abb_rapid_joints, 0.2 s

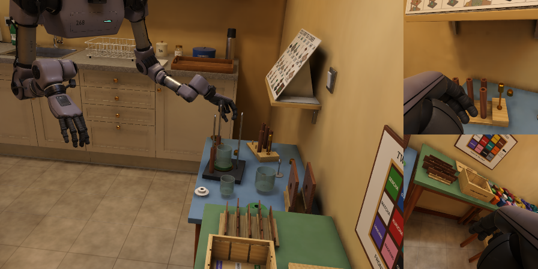R joints -20 3 139 0 -80 0, 346 -284 320, 2 -5 -100, 100 2 2, 96, tips 15 -12 123, 26 105 124, 5 106 125, -16 106 122, -40 102 103. L joints -16 21 95 -25 -50 111, 423 478 206, 52 -7 -85, -21 -98 -5, 34, tips 15 -23 124, 23 -71 125, 5 -71 126, -11 -40 66, -27 -38 60. Torso joints 700. Base. Camera 1297 -800 792, -58 71 -40, 76 65 5
T_ROB_R: MoveAbsJ [-20.0,2.7,138.6,-0.2,-80.2,-0.1], vmax, fine, tool0;
T_ROB_R: g_MoveTo 96.0;
T_ROB_R: Set_thumb [15.0,-12.1,123.0];
T_ROB_R: Set_index [25.9,105.5,124.4];
T_ROB_R: Set_middle [5.0,106.4,125.3];
T_ROB_R: Set_ring [-16.1,106.2,121.7];
T_ROB_R: Set_little [-39.7,102.1,103.2];
T_ROB_L: MoveAbsJ [-16.0,21.3,94.7,-24.7,-49.9,111.0], vmax, fine, tool0;
T_ROB_L: g_MoveTo 33.5;
T_ROB_L: Set_thumb [15.4,-22.6,124.5];
T_ROB_L: Set_index [22.7,-71.2,125.0];
T_ROB_L: Set_middle [5.0,-71.1,125.5];
T_ROB_L: Set_ring [-11.3,-40.2,66.0];
T_ROB_L: Set_little [-27.1,-37.9,59.5];
Set_torso [700.3];
Set_base [0.0,0.0,0.0];

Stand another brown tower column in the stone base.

T_ROB_R: MoveAbsJ [-20.0,2.7,138.5,-0.3,-80.3,-0.2], vmax, fine, tool0;
T_ROB_R: Set_thumb [15.0,-12.0,123.1];
T_ROB_R: Set_index [25.9,105.4,124.4];
T_ROB_R: Set_middle [5.0,106.3,125.3];
T_ROB_R: Set_ring [-16.1,106.2,121.8];
T_ROB_R: Set_little [-39.7,102.0,103.2];
T_ROB_L: MoveAbsJ [-11.2,26.9,90.2,-15.8,-50.8,109.0], vmax, fine, tool0;
T_ROB_L: g_MoveTo 33.6;
T_ROB_L: Set_thumb [15.5,-22.5,124.4];
T_ROB_L: Set_index [22.5,-71.2,125.0];
T_ROB_L: Set_ring [-11.3,-40.2,66.2];
T_ROB_L: Set_little [-27.4,-37.9,59.6];
Set_base [0.1,-0.2,0.0];
